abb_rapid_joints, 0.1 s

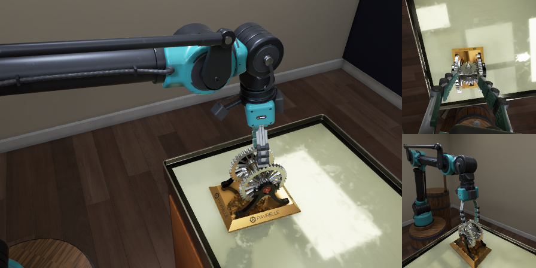R joints -43 13 97 -1 81 20, 672 390 175, 13 9 -99, 40 -92 -4, 59. Camera 754 -167 701, -28 70 -66, 93 37 0
MoveAbsJ [-43.3,12.8,96.8,-1.1,81.0,19.8], vmax, fine, tool0;
g_MoveTo 59.2;

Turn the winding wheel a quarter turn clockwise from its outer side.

MoveAbsJ [-43.0,11.9,97.3,-0.2,80.7,10.4], vmax, fine, tool0;
g_MoveTo 58.4;
